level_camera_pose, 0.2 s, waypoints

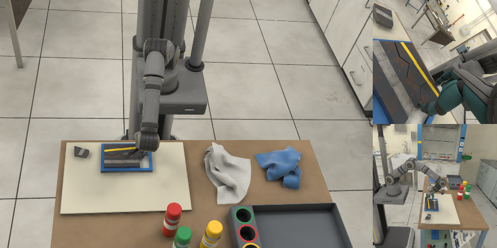R -2 1264 973, 12 99 6, -31 -2 95, 30, tips 12 11 105, 12 69 105, 5 38 52. Base. Camera 1302, 10 75 66, 99 -13 0
R500816493512599506469498595030t500500500i500500500m500500500 B500500500

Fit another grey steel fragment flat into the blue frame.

R500816493511599506469497595016t499502500i500498500
